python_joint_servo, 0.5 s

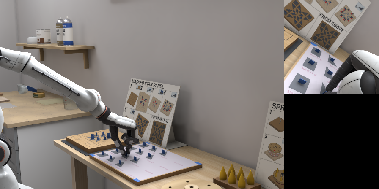R joints 32 -6 130 15 15 -26, 525 -242 41, 11 -5 -99, 89 -44 12, 0, tips 21 56 177, 23 77 179, 9 62 105, -14 57 93, -30 55 84. Torso joints 411. Base. Camera -714 -1311 563, 78 61 -17, 61 -79 -3
arm.servo_j([0.554, -0.102, 2.275, 0.269, 0.254, -0.457])
arm.gripper.move(0.000)
arm.move_thumb(0.021, 0.056, 0.177)
arm.move_index(0.023, 0.077, 0.179)
arm.move_middle(0.009, 0.062, 0.105)
arm.move_ring(-0.014, 0.057, 0.093)
arm.move_little(-0.030, 0.055, 0.084)
torso.move(0.411)
base.move(0.000, 0.000, 0.000)

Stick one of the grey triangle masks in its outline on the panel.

arm.servo_j([0.553, -0.100, 2.278, 0.279, 0.245, -0.463])
arm.move_thumb(0.022, 0.069, 0.173)
arm.move_index(0.025, 0.066, 0.175)
arm.move_middle(0.009, 0.061, 0.099)
arm.move_ring(-0.014, 0.057, 0.089)
arm.move_little(-0.029, 0.056, 0.080)
